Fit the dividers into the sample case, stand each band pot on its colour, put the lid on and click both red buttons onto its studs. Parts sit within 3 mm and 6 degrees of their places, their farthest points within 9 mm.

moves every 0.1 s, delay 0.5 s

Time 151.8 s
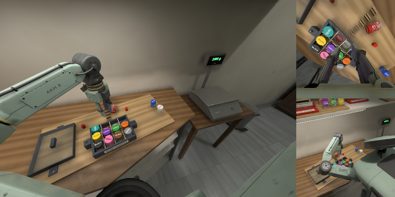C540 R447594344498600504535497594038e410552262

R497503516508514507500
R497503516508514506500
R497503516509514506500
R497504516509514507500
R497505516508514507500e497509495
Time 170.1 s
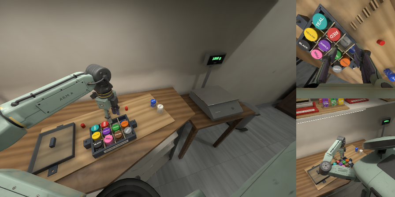C540 R460604344500600500529500596050e412552272

R548500523e528499541
R548500522e528512543
R547501522e530513540
R547501522e534506536
R543502520e533502529
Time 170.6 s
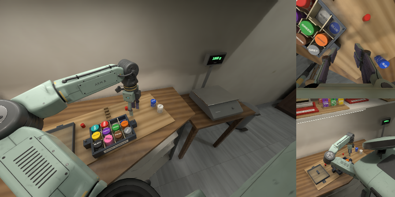C540 R486604356500600499529501596050e424548295

R539504518e531503525
R527508513e522503517
R514509507
R506506503
hold
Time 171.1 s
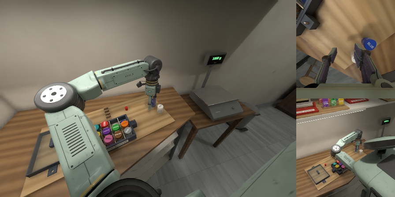C540 R512604368500600499529501596050e442551316

hold
hold
hold
R501507500
R501513499501499500500
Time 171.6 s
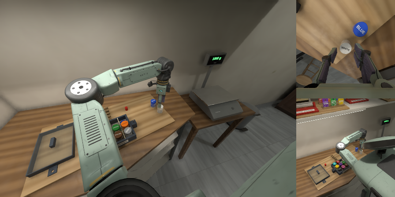C540 R523608373500600499529501596050e449553321

R501513499
R500508499500500500500
hold
R500501500
R500500500500500500485
hold
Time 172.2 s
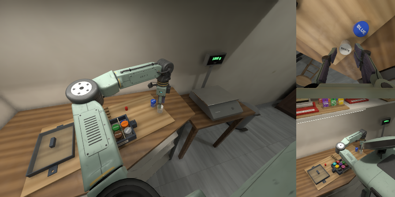C540 R523611373500600501528499596050e449555321

hold
hold
hold
hold
R500495500500500500496
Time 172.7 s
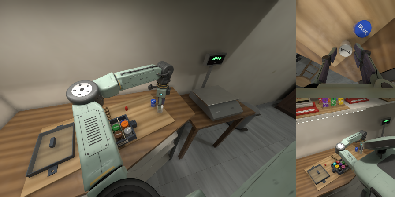C540 R523613373500600500528500596046e448555321

R500490500
R500483500
R499477500e502487496
R492467496e497483491
R481459492e490481485
R468468486e478486478
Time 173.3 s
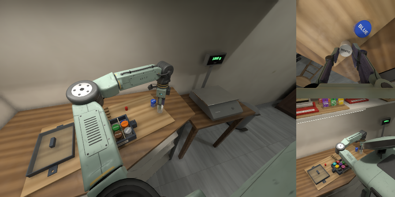C540 R523611372500600500528500596037e449555321

R458482481e468493471
R452493478e463499467
R450498477e463503465
R449500477e465505463
R449501477e468507462
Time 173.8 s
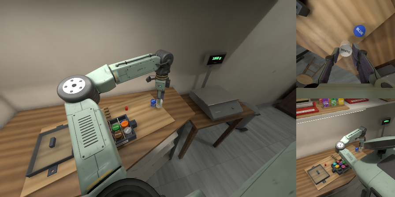C540 R517595370500600501528499596037e444546315

R450501477e471509462
R450501477e473509460
R451501478e477509460
R451501478e480510460
R454503479e483511462
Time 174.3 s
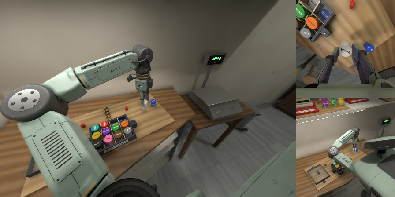C540 R491592358500600501528499596037e424548295

R461504483e489502465
R471507487e494494470
R484509492e497495481
R493506497e499498492
hold
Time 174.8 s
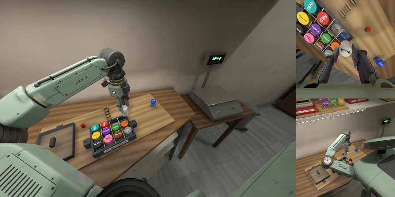C540 R464592346500600501528499596037e412554273

hold
hold
hold
R500503501
R500508502
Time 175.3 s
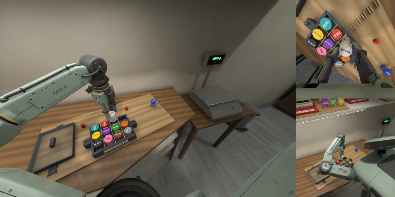C540 R453595341500600500528500596037e410552264

R500517502
R500524501
R500527500e497510499
R500524499
R500518499
R500511500
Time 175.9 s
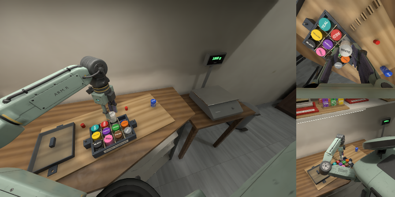C540 R453599342500600500528500596037e409554265

R500505500
hold
hold
R499500500499500500513
hold
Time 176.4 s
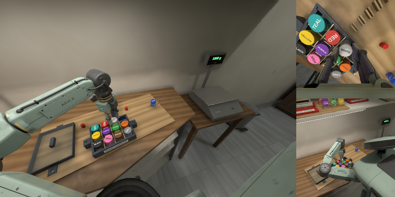C540 R453610342500600500528500596037e408559264

R500500500
hold
hold
hold
hold
hold
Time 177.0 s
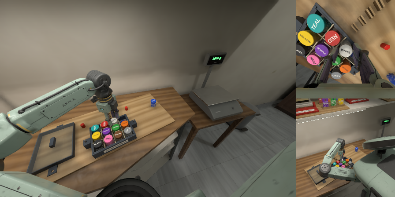C540 R453611342500600499528500596050e408560264

R500495500
R502489502
R510486508
R521487516e508488522
R531491524e512488533
R537495528e516491541
R540498531e519494544
R541500531e522495543
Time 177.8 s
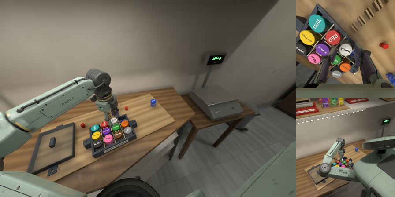C540 R455607343500600500528500596050e409558267

R541500531e524496541
R541500532e526497540
R541500532e529498539
R541500531e531499537
R541500531e533500535
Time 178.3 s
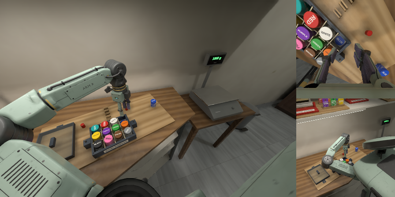C540 R473604357500600499528501596050e419553289

R540501531e534501532
R537503528e533503528
R532505524e529505523
R522508517e520505515
R513509511
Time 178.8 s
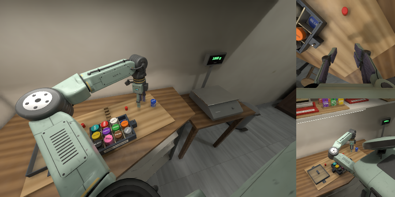C540 R495604374500600499528501596050e436552310

R505506505
hold
hold
hold
hold
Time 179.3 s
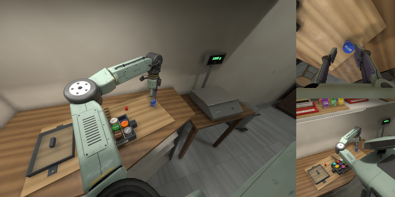C540 R512607386500600499528501596050e450554322

R499507500501500500500
R498513500
R498513500
R500509500
hold
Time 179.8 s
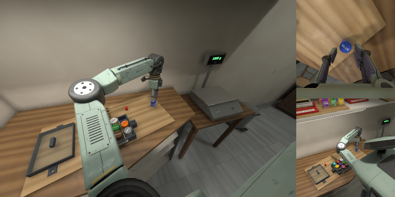C540 R513607387500600499528501596050e450554322

R500501500
R500500500500501500485
hold
hold
hold
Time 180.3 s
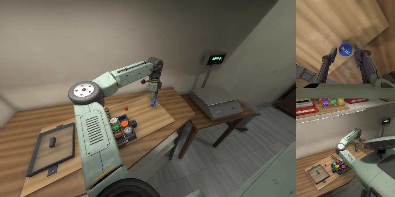C540 R512612387500600500528500596050e449557322

hold
R500500500500500500496
hold
hold
R500496500
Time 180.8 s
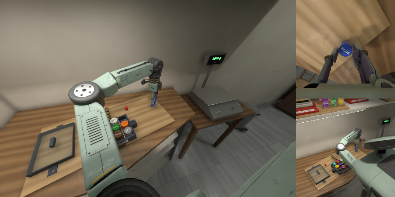C540 R512612387500600500529500596037e449557322

R500490500
R500483500
R499476499e502488497
R493466494e497481491
R485460488e490479485
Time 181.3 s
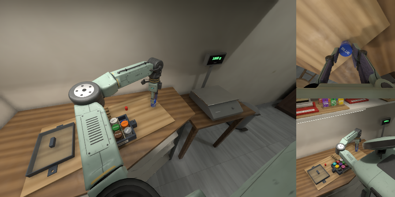C540 R512612387500600500529500596037e449557322

R474467479e479483478
R465482472e469491472
R460493468e463496466
R458498466e463499463
R458500466e465502462
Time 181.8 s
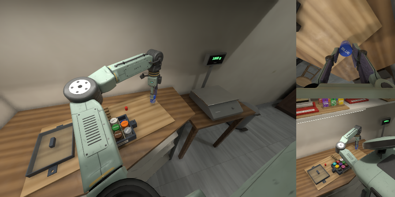C540 R509597384500600501529499596037e447549318

R459501467e468504462
R459501466e470505460
R459502466e472506458
R463503470e477507461
R467505473e481508464
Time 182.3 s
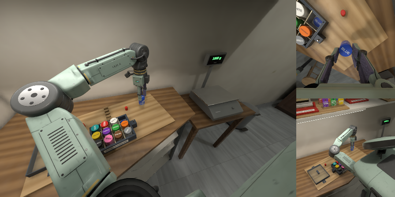C540 R488592367500600501529499596037e429547300

R477508482e488508476
R487509490e492507485
R495506496
hold
hold
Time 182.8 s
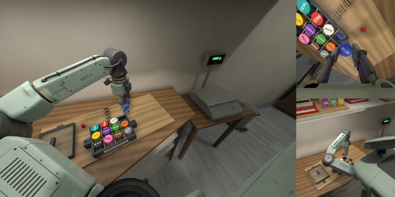C540 R466593349500600501529499596037e415550279

R500500500
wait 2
R501512500
R501524500500499500500
R500529500e496513500
R500528500e496511498
R500521500e497509499
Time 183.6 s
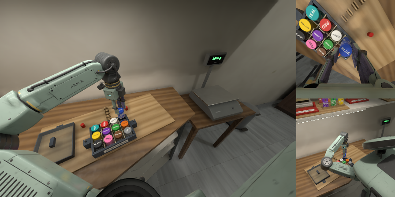C540 R464595348500600500529500596037e413552275

R500514500e498507500
R500506500e499503500
Re499501499
hold
hold
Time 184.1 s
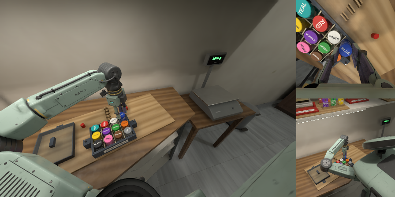C540 R464608348500600500528500596037e411558275

R500500500500500500513
hold
hold
hold
hold
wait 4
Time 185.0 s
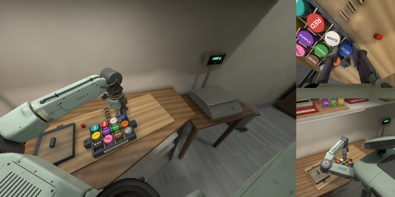C540 R464611348500600500528500596037e411559275

hold
R500495500
R499489499500499500500
R493487496500492500500
R486488494500485499486
R480491492500481499500e497491480
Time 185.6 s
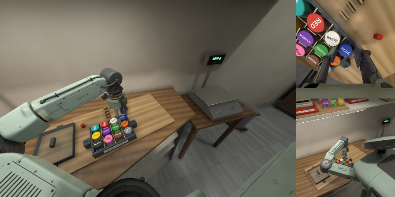C540 R464611348500600500528500596050e411559275

R478495491500481500500
R478497490500481500500
R478499490500482500500
R477500490499482500500
R477500490499481500500e499495480
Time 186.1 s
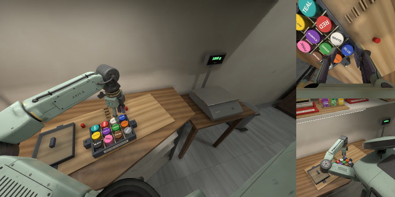C540 R460605346501600501514499599046e410556269

R478500490500481500500e500494480
R478500490500481500500e500495481
R478500490500482500500
R478500490500482500500
R478500490500482500500
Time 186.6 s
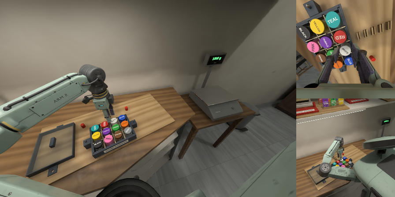C540 R447604340501600500478500598036e408554258

R478500490499481500500
R478500490499481500500e502495485
R478500490500481501500e503494485
R478500490500482501500e502496485
R477501490500482500500e502497486
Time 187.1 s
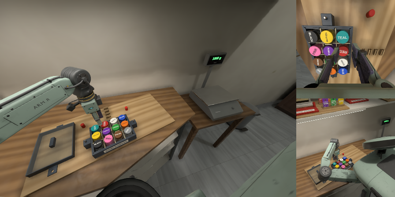C540 R435604335501600501445500584036e408553248

R477501490500481500500e502498487
R478500490500481500500e503497488
R478500491500482500500e503496489
R478500490500482500500
R477500490500481500500
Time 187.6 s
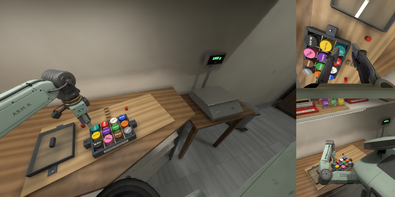C540 R423604330500600501419500559036e409551240

R477500490500481500500
R478500490499482500500
R477500490499481500500e503495493
R478500490500481501500e504494493
R478501490500482501500e503496493
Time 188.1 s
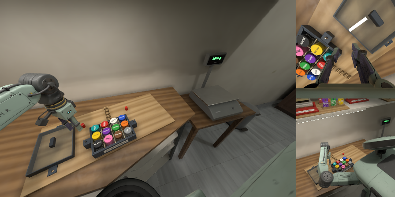C540 R411604324501600501404501527036e410550233

R478502490500482500500e502499494
R477503490500481500500e501500495
R478504490500481500500e501500496
R480507491500482500500e501499497
R484510493500485500500e500502497
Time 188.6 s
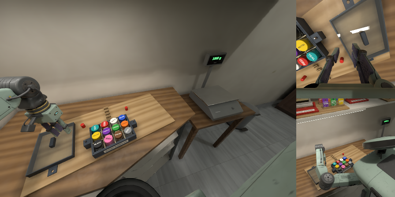C540 R398604319500600501400500492036e412548229

R490511496500490501500
R495508498500495501500
hold
R500500500500500500500
hold
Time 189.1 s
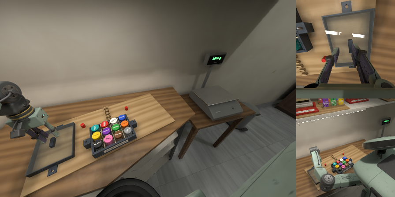C540 R387607314501600501409501458036e412549227

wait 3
R499505501
R499510501
R499513501499500500500
R500514501
R500512500
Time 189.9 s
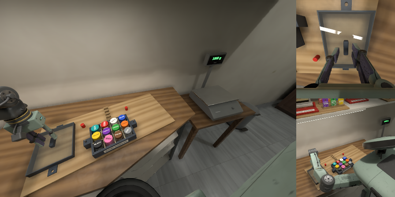C540 R385610313500600501412501452036e412550226

R500508500
R500503500
hold
R500500500500500500464
hold
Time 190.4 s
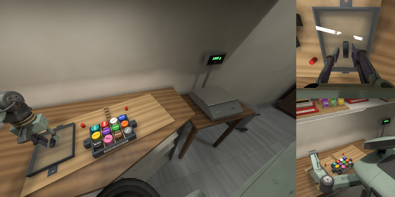C540 R384616313500600500412500453036e410553227

hold
hold
hold
hold
hold
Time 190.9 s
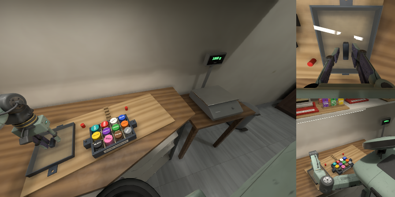C540 R384617313500600500412500452030e410553227

hold
hold
hold
R500496500
R500490500
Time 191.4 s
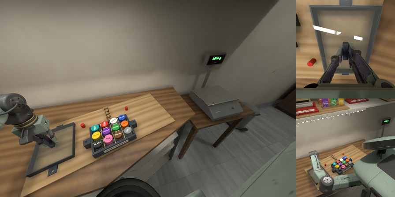C540 R384617313500600500412500452016e410553227

R500482500e503490501
R501476500
R506469501e501496501
R511467502500501500500e501497501
R516473504500508500500e501496502
R521481505500515500500e501495502
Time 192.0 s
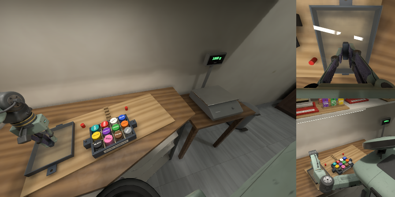C540 R384613313501600500412500452015e411551227

R525488506500518500500e501496502
R526493506500518500500e501497502
R527496506500518500500
R527498506500518500500
R527499506500518499500
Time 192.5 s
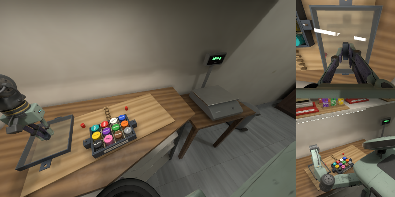C540 R391599315500600500407500463015e412549228

R527500505500517499500
R527500505500517500500e499500505
R527500506500518500500e499499507
R527499506500518499500e498501508
R527499506500518499500e497503509
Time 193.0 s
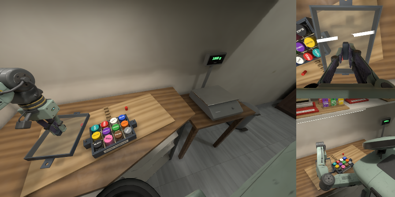C540 R406597318500600500400500497015e411549229

R527500506500518500500e497503510
R526500506500518500500e498501511
R526499506500518500500
R527499506500517499500
R528499506500518499500
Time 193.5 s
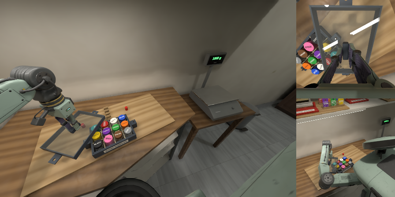C540 R422597321500600500406500533015e410550232

R527500506500518500500
R526500505500517500500e499499514
R526501505500517499500e502492512
R527502506500518499500e502493515
R526504506500517500500e500499518
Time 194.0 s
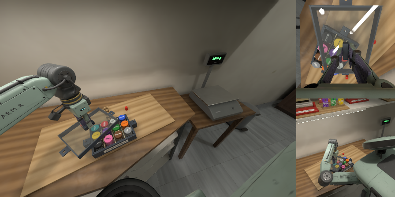C540 R436596324500600500420500561015e409551239

R520506505500513500500e499503515
R513507503500509500500e499504510
R507505501500505500500e499503505
hold
hold
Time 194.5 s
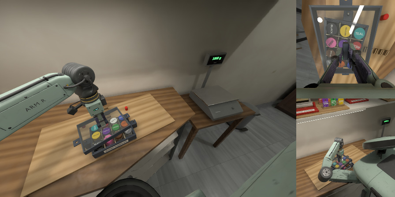C540 R450598327500600500445500583015e409550248

hold
hold
hold
hold
R500505500
R500510501500501500500
